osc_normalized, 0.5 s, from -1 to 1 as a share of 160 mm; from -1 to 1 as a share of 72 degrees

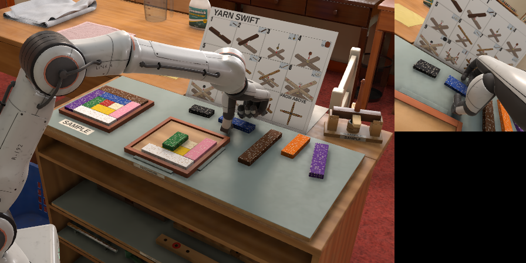R 722 321 879, 0 15 -99, 75 65 10, 30, tips 23 31 157, 23 103 159, 9 62 105, -14 57 89, -31 56 83. Base. Camera 287 -770 1563, 24 82 -52, 96 -27 1

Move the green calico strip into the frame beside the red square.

[-0.095, -0.040, 0.189, -0.006, 0.001, -0.099, 0.55, 0.000, 0.000, 0.000, 0.000, 0.000, 0.000, 0.000, 0.000, 0.000, 0.001, -0.001, 0.026, 0.004, -0.007, 0.002, 0.000, 0.000, 0.000]
